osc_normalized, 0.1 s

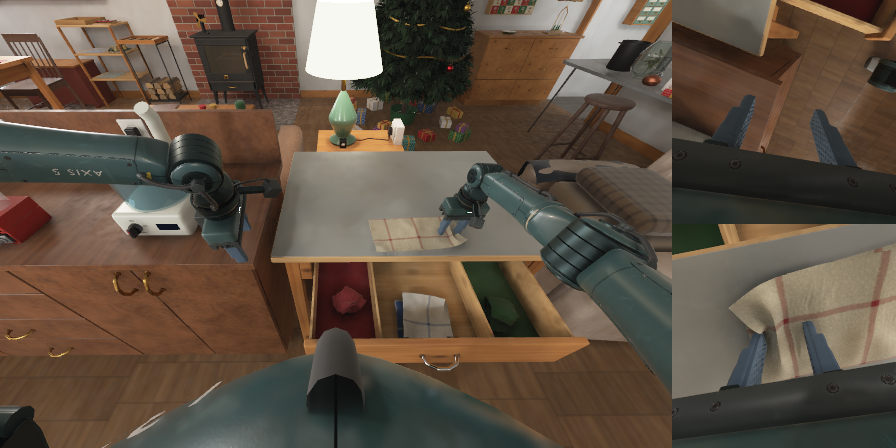R 626 -345 776, 9 6 -99, -8 100 5, 41. L 438 188 942, 21 2 -98, -97 -10 -21, 62. Base. Head 0 45. Camera 110 0 1320, 71 0 -71, 0 -100 0

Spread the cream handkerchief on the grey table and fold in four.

[-0.003, -0.002, 0.001, 0.000, 0.000, 0.000, 0.23, 0.000, 0.000, 0.000, 0.000, 0.000, 0.000, -0.12, 0.000, 0.000, 0.000, 0.000, 0.000]
